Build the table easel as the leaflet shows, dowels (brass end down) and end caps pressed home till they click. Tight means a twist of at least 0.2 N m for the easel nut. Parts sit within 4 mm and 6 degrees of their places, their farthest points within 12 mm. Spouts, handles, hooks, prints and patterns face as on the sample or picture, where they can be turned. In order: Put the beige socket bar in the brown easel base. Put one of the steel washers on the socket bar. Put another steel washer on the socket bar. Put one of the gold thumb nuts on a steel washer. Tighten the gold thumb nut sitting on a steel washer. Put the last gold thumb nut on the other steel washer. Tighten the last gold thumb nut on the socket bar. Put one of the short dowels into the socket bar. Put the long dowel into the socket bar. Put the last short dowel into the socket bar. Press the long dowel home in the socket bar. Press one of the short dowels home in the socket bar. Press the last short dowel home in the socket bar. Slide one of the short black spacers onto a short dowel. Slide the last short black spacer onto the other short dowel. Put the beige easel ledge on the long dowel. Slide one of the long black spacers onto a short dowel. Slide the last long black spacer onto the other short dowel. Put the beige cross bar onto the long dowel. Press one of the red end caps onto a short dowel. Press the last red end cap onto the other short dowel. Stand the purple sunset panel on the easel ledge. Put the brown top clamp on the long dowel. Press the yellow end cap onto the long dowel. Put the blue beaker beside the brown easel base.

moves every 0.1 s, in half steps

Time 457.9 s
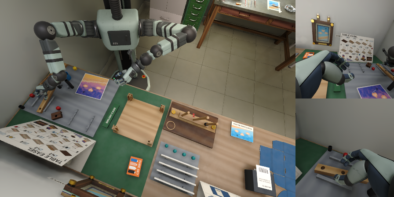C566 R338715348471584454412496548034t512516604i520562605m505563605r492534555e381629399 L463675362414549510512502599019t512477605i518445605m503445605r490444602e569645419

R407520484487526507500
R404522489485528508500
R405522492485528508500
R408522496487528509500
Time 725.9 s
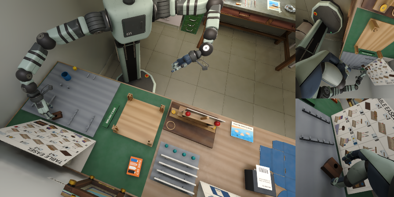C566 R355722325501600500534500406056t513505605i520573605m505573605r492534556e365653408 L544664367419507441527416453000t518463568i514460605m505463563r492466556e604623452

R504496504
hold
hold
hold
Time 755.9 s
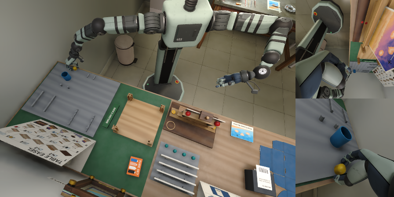C566 R366734421501600500409500459038t513514604i520565605m505564605r492534556e441643427 L603664343407507464514416447000t518463568i514460605m505463563r492466556e683624410

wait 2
Rt500502500i500498500m500499500
Rt500505500i500495500m500495500
hold
Rt500504500i500495500m500495500
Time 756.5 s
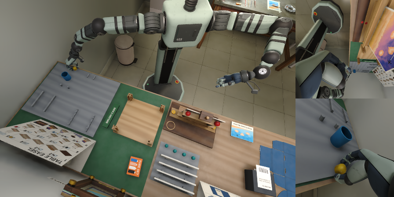C566 R366734421501600500409500459030t513518604i520560605m505560605r492534556e441644427 L603664343407507464514416447000t518463568i514460605m505463563r492466556e683624410

Rt500504500i500495500m500495500
Rt500504500i500495500m500495500
Rt500504500i500495500m500495500
Rt500504500i500495500m500495500
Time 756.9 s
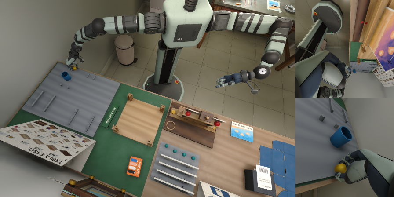C566 R366734421501600500409500459022t513521605i520555606m505555605r492534556e441644427 L603664343407507464514416447000t518463568i514460605m505463563r492466556e683624410

Rt500499500m500500501
Rt500507498i500497499m500498499r500500499
Rt501516496i499494498m500494497r500500497
Rt502522493i499492497m499491496
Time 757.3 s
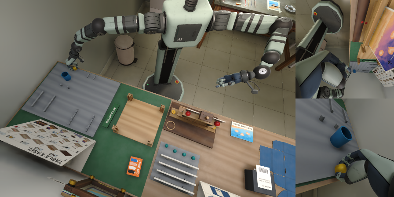C566 R366734421501600500409500459019t513523604i520554605m505554605r492534554e441644427 L603664343407507464514416447000t518463568i514460605m505463563r492466556e683624410

Rt502519494
R501494503t502520494i498490497m499490496r500500498
R501490503t502519494r500500498
R502482501r500500498
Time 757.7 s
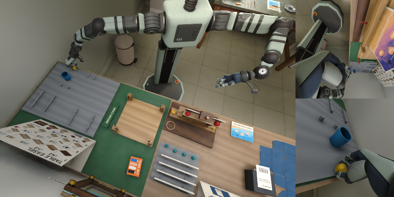C566 R366734421501600500409500459018t513524604i520554605m504554605r492534552e441643427 L603664343407507464514416447000t518463568i514460605m505463563r492466556e683624410

R504472502r500500498
R503464504
R501460503r500501498
R502466501
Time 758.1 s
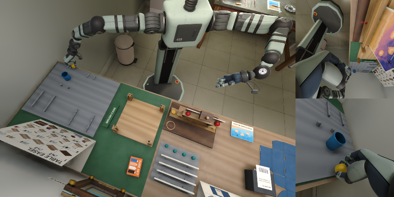C566 R366726421501600500409500459018t513524604i519554605m504554605r492534549e441638425 L603664343407507464514416447000t518463568i514460605m505463563r492466556e683624410

R502476501
R501488503r500501498
hold
hold
hold
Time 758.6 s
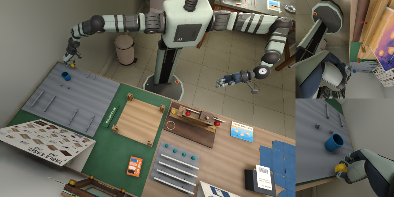C566 R366724421501600500409500459018t513524604i519554605m504554605r492535547e441636423 L603664343407507464514416447000t518463568i514460605m505463563r492466556e683624410

R513494493500498500500 L512502502496498500500
R526490482500494500500 L526506502488496496500
R546480465500490500500 L546512502480492494500
R564476452501486498500 L563518502474490493500
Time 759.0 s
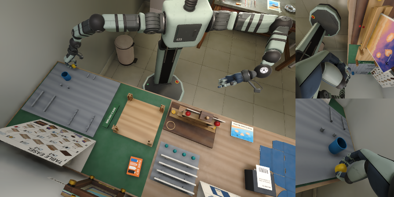C566 R370723417501600500410501456018t513524604i519554605m504554605r492535547e442631420 L608665343408507461513412454000t518463568i514460605m505463563r492466556e685624414

R573472444502484496500e523438458 L570520501471488491500
R574472442502484496500e527438462 L567520502471488491500
R574472442500484496500e531444460 L550514504477490492500
R574474442500482496500t501519494r500501500e533450459 L532510504487494495500
